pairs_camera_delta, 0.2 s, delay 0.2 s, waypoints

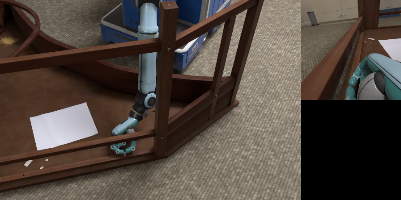R -113 235 1485, 10 99 10, -99 11 -13, 0, tips 20 43 128, 22 65 130, 8 52 75, -12 49 68, -26 49 61. Camera 1287, 2 -69 -72

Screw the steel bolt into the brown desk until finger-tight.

position x=-1 y=+1 z=-1 rotation rx=-0.1 ry=+11.8 rz=+12.8 grip=+1 thumb thumb_x=+2 thumb_y=+13 thumb_z=-7 index index_x=+2 index_y=-11 index_z=-7 middle middle_x=+0 middle_y=+0 middle_z=+0 ring ring_x=+0 ring_y=+2 ring_z=-1 little little_x=+0 little_y=+1 little_z=-1
